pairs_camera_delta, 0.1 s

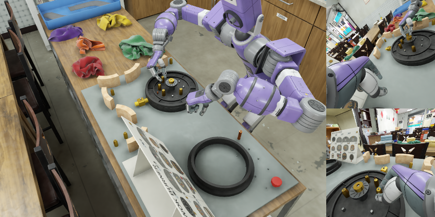R -6 -154 1370, 43 87 22, -79 49 -38, 5, tips 14 32 124, 16 58 126, 7 45 63, -10 43 56. L 135 14 1108, 5 69 72, 96 17 -22, 15, tips 15 -26 125, 16 -68 125, 7 -43 74, -10 -40 66. Base. Camera 967, -4 -69 -73

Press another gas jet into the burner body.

R: position x=+0 y=+1 z=+0 rotation rx=+0.1 ry=+0.0 rz=+0.0 grip=-5 thumb thumb_x=+2 thumb_y=+27 thumb_z=-10 index index_x=+6 index_y=-28 index_z=-13 middle middle_x=+0 middle_y=+0 middle_z=+0 ring ring_x=+0 ring_y=+0 ring_z=+0 | L: position x=+0 y=+0 z=+0 rotation rx=+0.1 ry=+0.1 rz=+0.0 grip=+1 thumb thumb_x=+0 thumb_y=+1 thumb_z=-1 index index_x=+0 index_y=+0 index_z=+0 middle middle_x=+0 middle_y=+0 middle_z=+0 ring ring_x=+0 ring_y=+0 ring_z=+0 | base forward=+0 left=+0 turn_left=+0.0
